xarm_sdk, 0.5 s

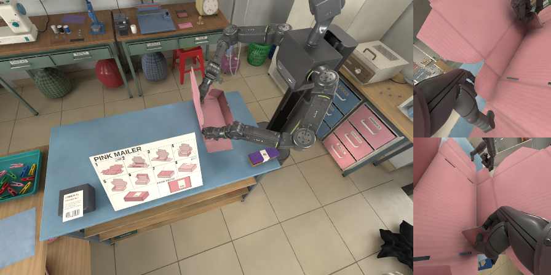R 594 -106 864, 23 -12 -96, 60 80 5, 0, tips 16 30 90, 16 42 91, 6 37 52, -9 36 47, -18 35 43. L 628 168 859, 22 -15 -96, -79 55 -27, 38, tips 13 -5 96, 12 -75 97, 6 -37 62, -9 -34 56, -18 -33 50. Base. Camera 870 713 1777, -21 -50 -84, -95 30 6
right.set_servo_cartesian([594.3, -106.3, 863.5, 177.2, 15.0, 142.2])
right.set_gripper_position(0)
right.move_thumb(15.8, 30.0, 90.2)
right.move_index(16.2, 41.6, 91.2)
right.move_middle(5.7, 37.5, 51.8)
right.move_ring(-8.8, 36.2, 46.8)
right.move_little(-18.3, 34.8, 43.0)
left.set_servo_cartesian([628.5, 167.6, 858.6, -164.4, 0.2, -125.0])
left.set_gripper_position(403)
left.move_thumb(12.6, -4.8, 96.3)
left.move_index(12.4, -74.7, 96.6)
left.move_middle(5.5, -36.5, 62.4)
left.move_ring(-8.7, -33.5, 55.6)
left.move_little(-18.4, -32.8, 50.1)
base.move(0.0, 0.0, 0.0)

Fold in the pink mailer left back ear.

right.set_servo_cartesian([594.8, -106.4, 859.5, 177.2, 14.8, 142.3])
right.move_thumb(19.5, 49.4, 80.4)
right.move_index(22.3, 22.2, 69.8)
right.move_middle(5.7, 37.4, 52.3)
right.move_ring(-9.1, 35.6, 47.1)
right.move_little(-18.0, 34.8, 43.1)
left.set_servo_cartesian([576.9, 124.6, 857.6, -160.0, 0.1, -124.3])
left.set_gripper_position(399)
left.move_thumb(12.4, -4.7, 96.3)
left.move_index(12.9, -74.5, 97.5)
left.move_middle(5.5, -36.6, 61.8)
left.move_little(-18.1, -32.7, 50.1)
